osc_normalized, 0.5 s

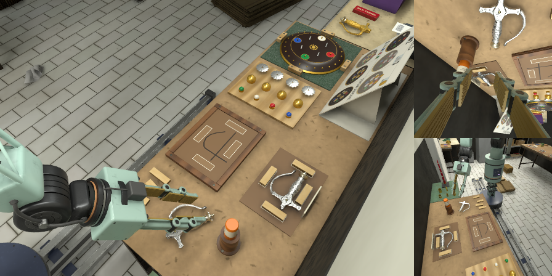R 625 -607 957, 60 -42 -68, 55 83 -3, 50. Base. Camera 424 -815 1666, 45 35 -82, 62 -79 0

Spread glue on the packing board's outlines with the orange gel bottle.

[-0.107, -0.256, -0.002, -0.016, -0.101, -0.192, 0.43, 0.000, 0.000, 0.000]
